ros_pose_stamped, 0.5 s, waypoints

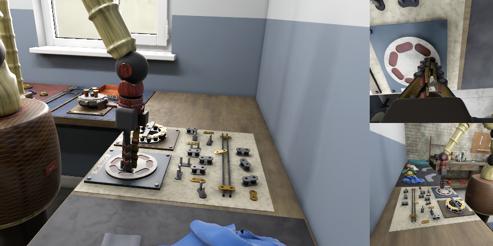R 496 -61 852, -8 0 -100, 0 -100 0, 6. Base. Camera 749 -735 1261, -13 92 -37, 99 15 4
pose: {position: {x: 0.4959, y: -0.0605, z: 0.8522}, orientation: {x: 0.999, y: -0.001, z: -0.039, w: 0.000}}
gripper: {position: 0.0061}
base: {forward: 0.0000, left: 0.0000, turn_left: 0.000}

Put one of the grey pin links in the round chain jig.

pose: {position: {x: 0.4944, y: -0.0605, z: 0.8431}, orientation: {x: 0.999, y: -0.001, z: -0.040, w: 0.000}}
gripper: {position: 0.0003}
base: {forward: -0.0001, left: 0.0000, turn_left: 0.000}
